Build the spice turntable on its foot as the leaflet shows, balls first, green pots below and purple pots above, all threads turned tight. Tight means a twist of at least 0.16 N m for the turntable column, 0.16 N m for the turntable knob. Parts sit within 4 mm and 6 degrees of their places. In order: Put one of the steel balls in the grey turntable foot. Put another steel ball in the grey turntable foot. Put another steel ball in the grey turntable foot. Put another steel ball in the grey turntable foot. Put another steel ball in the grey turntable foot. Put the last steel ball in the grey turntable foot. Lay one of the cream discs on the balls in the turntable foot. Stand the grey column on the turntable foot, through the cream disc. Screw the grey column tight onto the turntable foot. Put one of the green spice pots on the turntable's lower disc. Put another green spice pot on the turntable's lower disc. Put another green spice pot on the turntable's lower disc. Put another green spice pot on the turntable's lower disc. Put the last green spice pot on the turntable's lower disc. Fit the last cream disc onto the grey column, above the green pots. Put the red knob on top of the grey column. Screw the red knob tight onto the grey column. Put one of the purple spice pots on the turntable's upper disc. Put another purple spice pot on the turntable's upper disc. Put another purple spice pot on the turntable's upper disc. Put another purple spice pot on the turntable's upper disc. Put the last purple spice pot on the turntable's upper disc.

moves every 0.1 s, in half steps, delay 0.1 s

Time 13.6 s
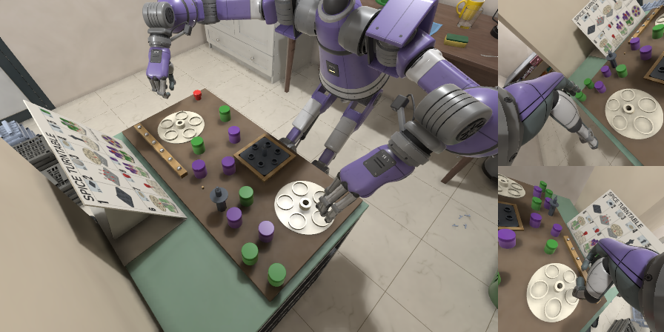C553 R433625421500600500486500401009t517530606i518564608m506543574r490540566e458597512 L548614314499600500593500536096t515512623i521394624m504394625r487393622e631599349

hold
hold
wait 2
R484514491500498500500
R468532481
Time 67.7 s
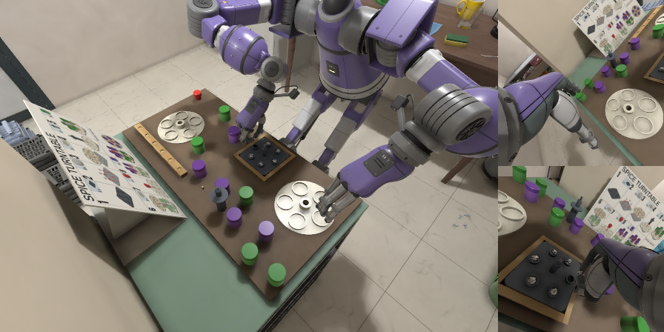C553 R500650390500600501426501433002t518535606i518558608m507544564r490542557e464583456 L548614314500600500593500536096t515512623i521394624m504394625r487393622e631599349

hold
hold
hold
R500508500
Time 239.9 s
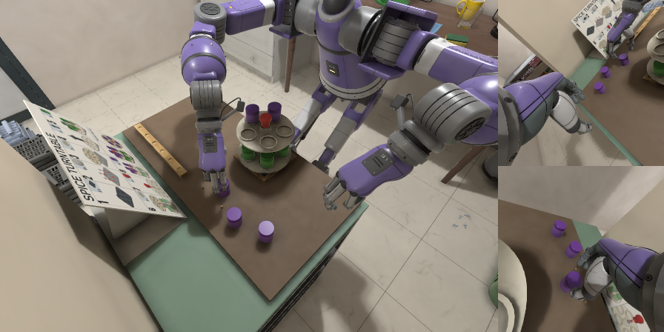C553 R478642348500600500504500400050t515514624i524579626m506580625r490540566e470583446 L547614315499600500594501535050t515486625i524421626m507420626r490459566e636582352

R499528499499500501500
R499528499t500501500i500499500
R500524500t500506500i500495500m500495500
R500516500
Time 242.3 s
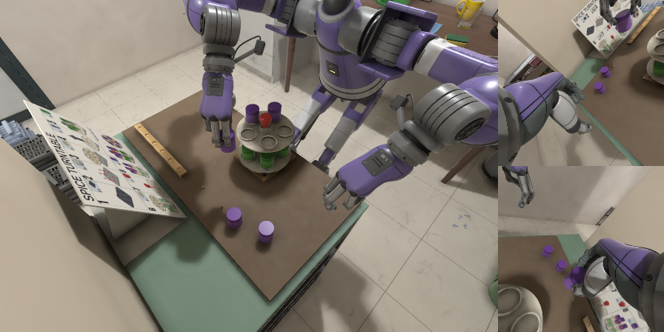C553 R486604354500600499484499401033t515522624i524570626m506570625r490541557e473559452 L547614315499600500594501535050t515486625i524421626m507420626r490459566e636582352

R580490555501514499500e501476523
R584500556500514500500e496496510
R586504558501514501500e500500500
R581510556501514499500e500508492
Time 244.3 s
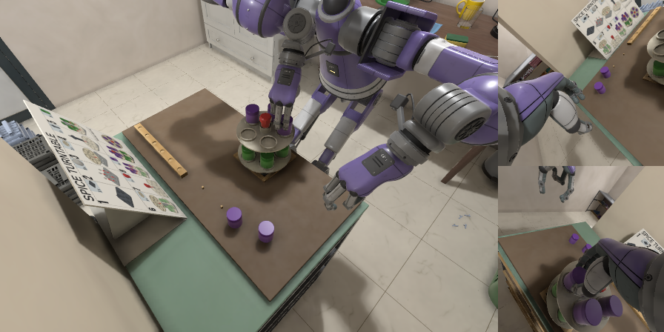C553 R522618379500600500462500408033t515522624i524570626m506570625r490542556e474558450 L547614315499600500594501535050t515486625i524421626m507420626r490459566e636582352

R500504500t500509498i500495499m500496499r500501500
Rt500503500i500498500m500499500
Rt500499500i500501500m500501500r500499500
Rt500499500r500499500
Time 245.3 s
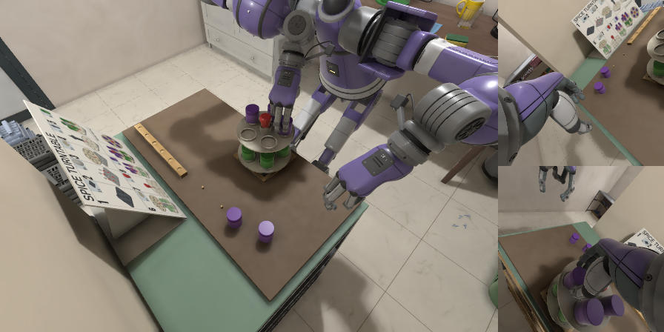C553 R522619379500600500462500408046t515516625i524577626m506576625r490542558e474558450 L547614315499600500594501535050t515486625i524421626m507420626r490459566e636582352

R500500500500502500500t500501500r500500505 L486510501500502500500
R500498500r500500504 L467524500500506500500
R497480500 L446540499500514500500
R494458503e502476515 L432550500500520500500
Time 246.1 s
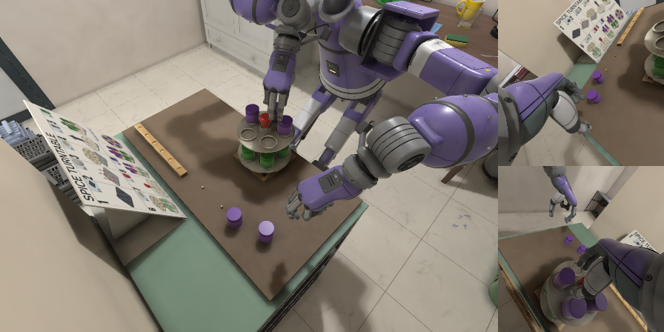C553 R517610382500600500461500408046t515516625i524577626m506578625r490540566e471554458 L528627314500600501598500517050t515486625i524421626m507420626r490459566e620583345

R406496560e457520602 L426552500499522501500
R407500561 L438544499499518501500
R406500563501502501500 L449536499499514501500
R406500560 L459528500500510500500
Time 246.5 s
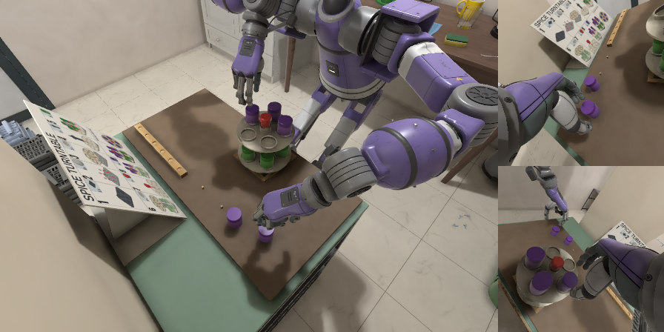C553 R497608395500600500460500408049t515515625i524579626m506579625r490540566e462558479 L513638314500600500600500501050t515486625i524421626m507420626r490459566e604586342

R407500559 L477516501500504500500
R405500561500502500500e496532598
R406500563e505528592
R409500560500502500500
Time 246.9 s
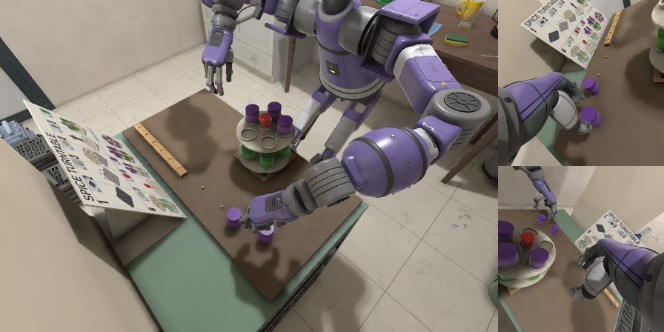C553 R477608408500600500459500409049t515515625i524579626m506579625r490540566e459566501 L507642314500600500600500496050t515486625i524421626m507420626r490459566e597588342

R407500559
R407500559501502501500
R407502561
R412504560500502500500
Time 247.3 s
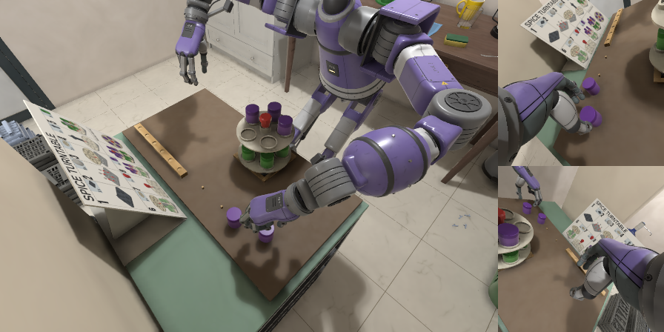C553 R457608421500600500458500409049t515515625i524579626m506579625r490540566e461573517 L507642314500600500600500496050t515486625i524421626m507420626r490459566e598588342

R423510551500502500500
R436518539e511512526
R456524527
R474528517
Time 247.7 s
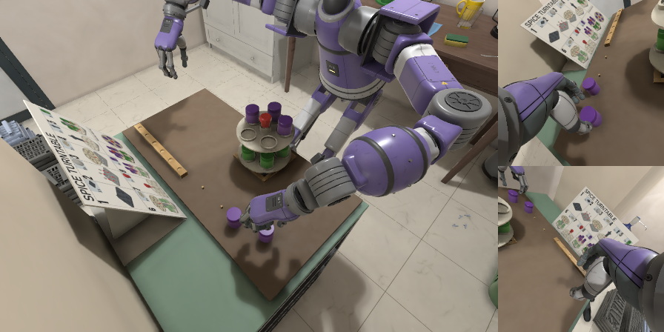C553 R441610432500600500457500410049t515515625i524579626m506579625r490540566e464578525 L507642314500600500600500496050t515486625i524421626m507420626r490459566e598588342

R488522508
hold
hold
hold
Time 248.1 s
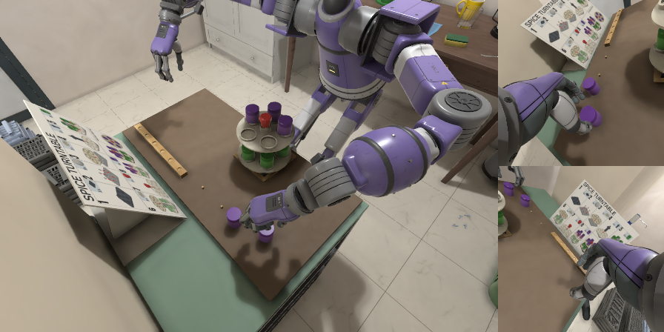C553 R437614434500600500457500410049t515515625i524579626m506579625r490540566e465579527 L507642314500600500600500496050t515486625i524421626m507420626r490459566e598588342

L499514499
L499526499500502500500
L501532499e497506500
L500526500t500497500i500503500m500503500
L500518500t500494500i500505500m500506500
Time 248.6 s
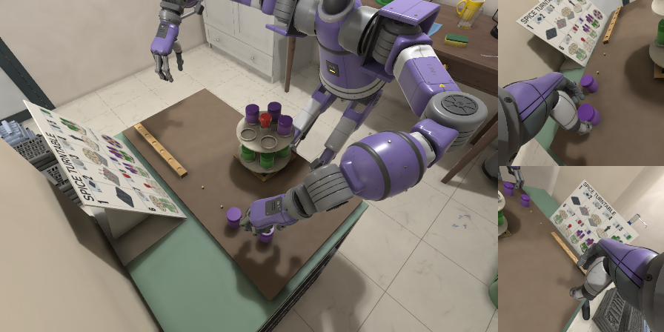C553 R437614434500600500457500410049t515515625i524579626m506579625r490540566e465580527 L507647314500600500600500495050t515486625i524421626m507420626r490459566e597590342

L500514500i500505500
Lt500495500i500506500m500506500
Lt500495500i500506500m500506500
Li500506500m500506500
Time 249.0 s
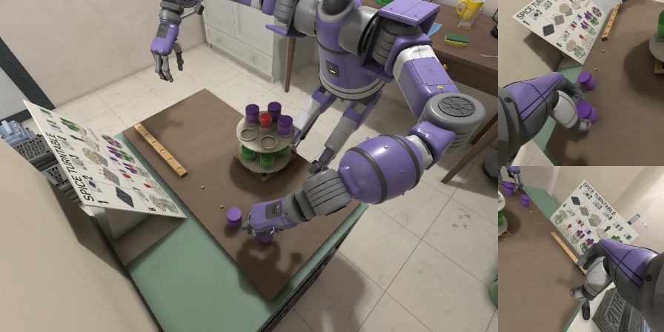C553 R437614434500600500457500410049t515515625i524579626m506579625r490540566e464580527 L507650314500600500600500495039t515480625i524426626m507426626r490459566e597591342

Lt500500499i500503500m500501500
Lt501495499i499502499m500502499r500500499
Lt501489498i499504499m500504498r500500497
L500496500t501486498i499505499m500506498
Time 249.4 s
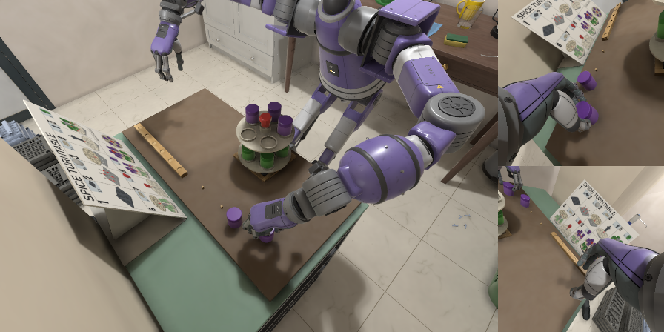C553 R437614434500600500457500410049t515515625i524579626m506579625r490540566e464580527 L507650314500600500600500495036t515480624i524430626m507429626r490459566e597591342

L499478501500502500500r500500497
L499454501499504501500i499507498r500500497
L500428506500508500500m499506498
L499406510500512500500r500500497
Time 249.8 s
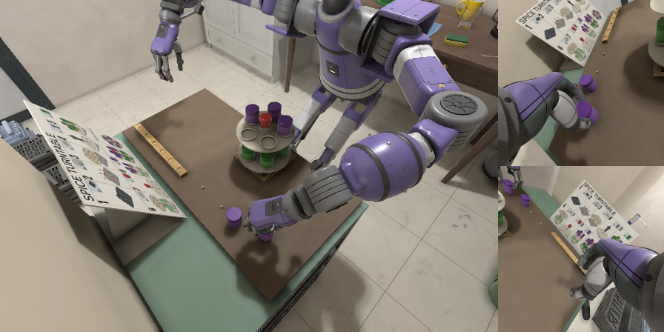C553 R437614434500600500457500410049t515515625i524579626m506579625r490540566e464580527 L507645314500600500600500494034t515478625i524430626m507429626r490459562e597589342

L497394521500514500500e496456502
L493394534500516500500i499506499r500499497e494454503
L491410557500518500500e496460504
L486432577501518499500e499472504
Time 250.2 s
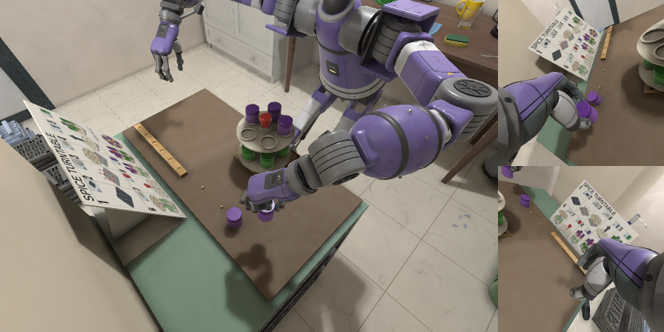C553 R437614434500600500457500410049t515515625i524579626m506579625r490540566e465579527 L506624319500600499599500484034t515479625i524430625m506430625r490459559e597581342

L482458595501518499500r500499498e502476504
L481484605500520500500
L481496608501518501500
L481500611503518500500
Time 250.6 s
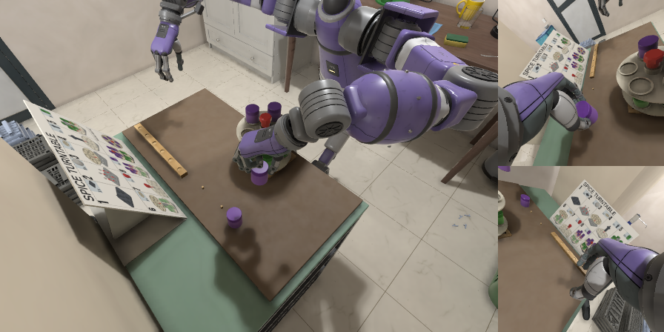C553 R437614434500600500457500410049t515515625i524579626m506579625r490540566e464579527 L503614338500600499596500471034t515479625i524430625m506430625r490458557e597576343

L481500611501518499500
L481500605500516500500e477488504
L482500595501514501500e473484505
L485500584501512501500e476486505
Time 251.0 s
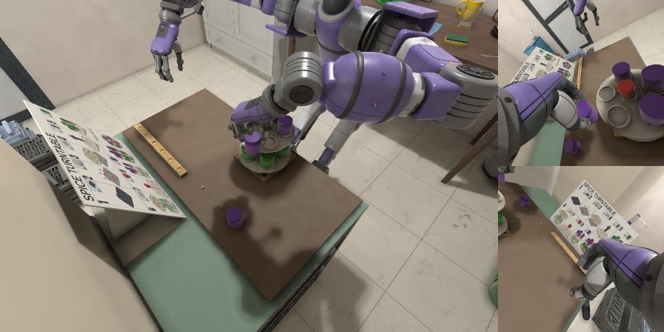C553 R437614434500600500457500410049t515515625i524579626m506579625r490540566e464580527 L499614361500600499591500459034t515479625i524430625m506430625r490458556e593575343

L490500564
L493500548
L495500526
L497500509500502500500t500487497r500499499
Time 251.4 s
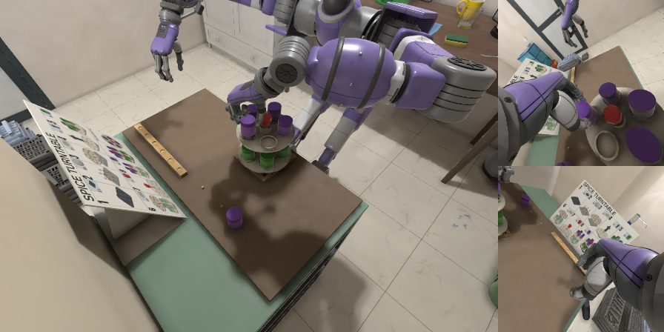C553 R437614434500600500457500410049t515515625i524579626m506579625r490540566e464580527 L497614375500600500589500454034t515479625i524430625m506430625r490458556e589572344

hold
hold
L501510499501500499500
L504518498
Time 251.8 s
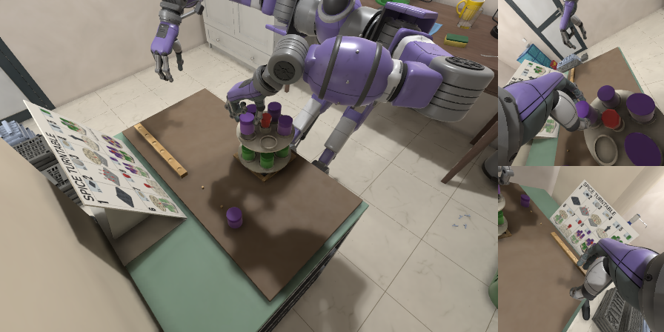C553 R437614434500600500457500410049t515515625i524579626m506579625r490540566e464580527 L496614376500600500589500454034t514478624i524430625m506430625r490457555e588572345

L503520497
L501518499
L500514500
L500510500
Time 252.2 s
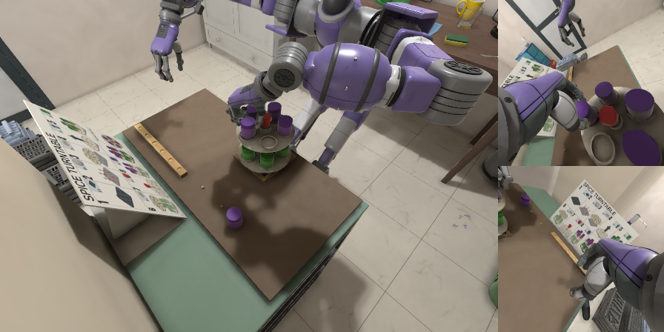C553 R437614434500600500457500410049t515515625i524579626m506579625r490540566e464580527 L497618376500600500589500454034t514478624i524430625m506430625r490457555e588574344

L500504500
L500502500t500491498i500505499m500504499
Lt500497500i500502500m500502500
Lt500501500i500499500m500499500
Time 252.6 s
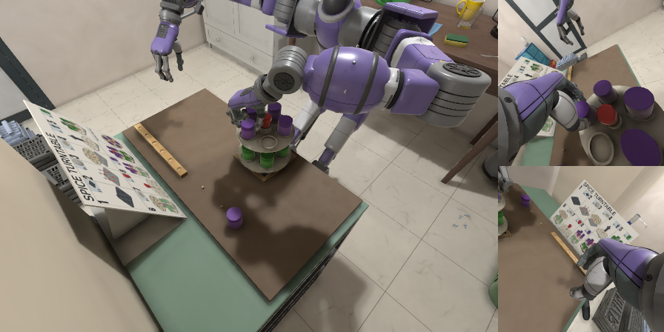C553 R437614434500600500457500410049t515515625i524579626m506579625r490540566e464580527 L497619376500600500589500454034t514478624i524430625m506430625r490457555e588575344

Lt500501500i500498500m500499500
Lt500501500i500498500m500498500
Lt500502500i500497500m500497500
Lt501505500i500495500m500495500r500501502
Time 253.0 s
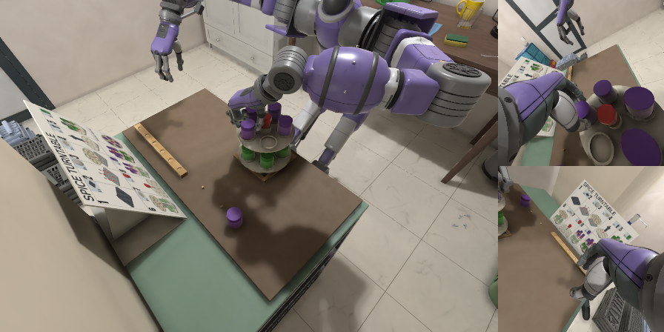C553 R437614434500600500457500410049t515515625i524579626m506579625r490540566e464580527 L497619376500600500589500454038t514481624i524428625m506428626r490457555e588575344

Lt501503500r500501505
Lr500501505
Lr500501505
Lr500501505
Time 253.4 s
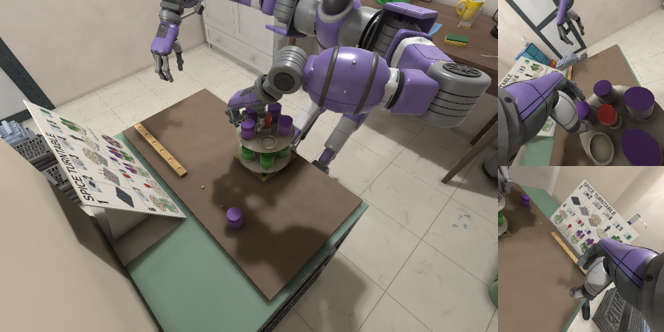C553 R437614434500600500457500410049t515515625i524579626m506579625r490540566e464580527 L497619376500600500589500454046t515484624i524423625m506423626r490458560e588575344

L500500500500502500500r500501505
L500482500r500501504
L498462496500500500500
L493454469500494500500e502478504
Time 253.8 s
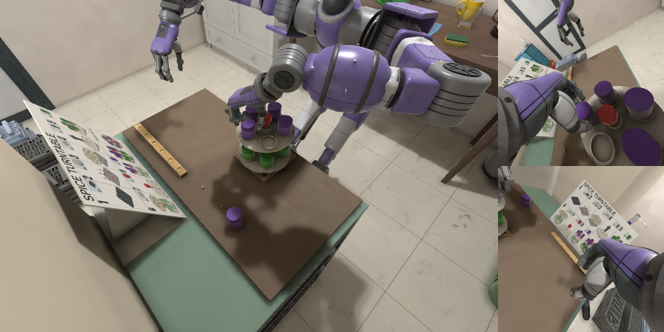C553 R437614434500600500457500410049t515515625i524579626m506579625r490540566e464580527 L497617376500600500588500453046t515484624i524423625m506423626r490459566e588574344

L488460437500490500500t500501500i500499500m501498500
L483472413500486500500t500502500i500497500m501497500
L481488403500484500500
L481496397500482500500
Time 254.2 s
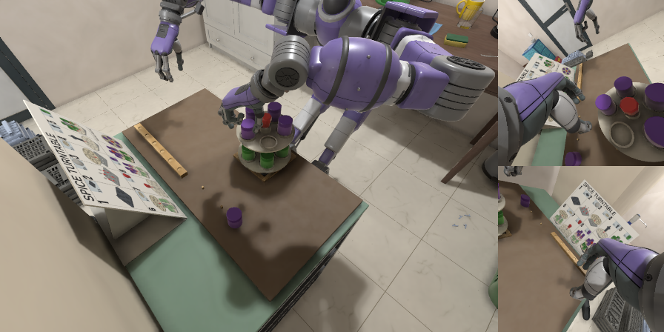C553 R437614434500600500457500410049t515515625i524579626m506579625r490540566e465579527 L494610362500600500592500460049t515485624i524421625m507421626r490460566e588572345

L482500396500480500500e485502502
L479508396499480501500e480502504
L479514402497480500500
L483538413497480500500
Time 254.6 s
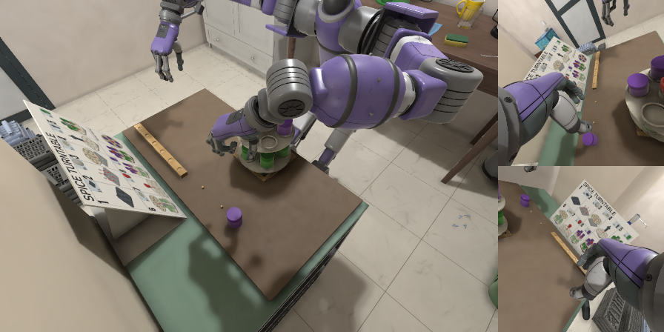C553 R437614434500600500457500410049t515515625i524579626m506579625r490540566e464580527 L490610340500600501596501473050t515486624i524420625m507420626r490460566e585573345

L486564427497480500500
L491586448499482501500
L492594465499482501500e498536496
L496590480500484500500
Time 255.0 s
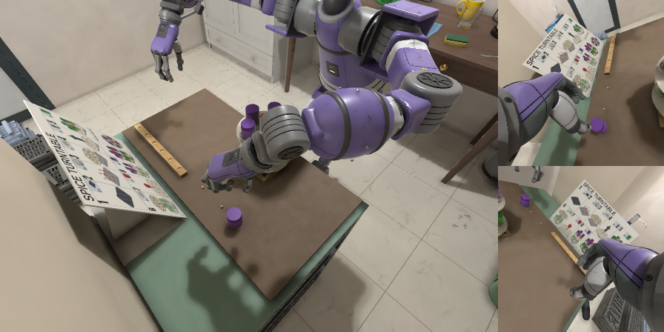C553 R437614434500600500457500410049t515515625i524579626m506579625r490540566e464580527 L487624326500600501599500487050t515486624i524420625m507420626r490460566e580579345

L498578490500488500500
L498566496499492501500
L499548499499496501500
L500530500
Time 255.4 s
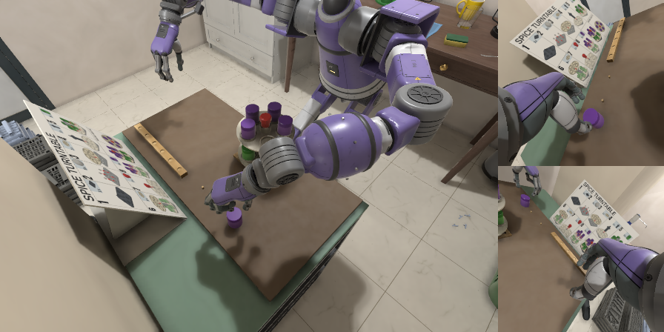C553 R437614434500600500457500410049t515515625i524579626m506579625r490540566e464580527 L487640324500600500600500495050t515486624i524420625m507420626r490460566e580586344

hold
hold
hold
hold
L501512499499498499500
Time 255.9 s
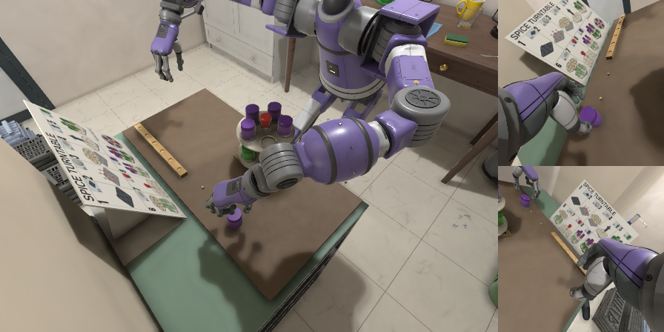C553 R437614434500600500457500410049t515515625i524579626m506579625r490540566e464580527 L487642324499600500600501495050t515486624i524420625m507420626r490460566e580588344

L501524499
L501530501
L500526500500498500500t500497500i500503500m500503500
L500520500t500494500i500505500m500506500
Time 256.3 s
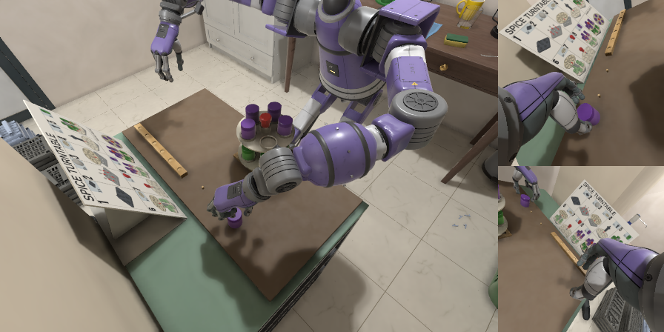C553 R437614434500600500457500410049t515515625i524579626m506579625r490540566e464580527 L487647324500600500600500496050t515486624i524420625m507420626r490460566e580590344

L500514500i500505500e497500500
Lt500495500i500505500m500506500
L500500500500502500500t500496500i500505500m500506500
Lt500496500i500505500m500506500
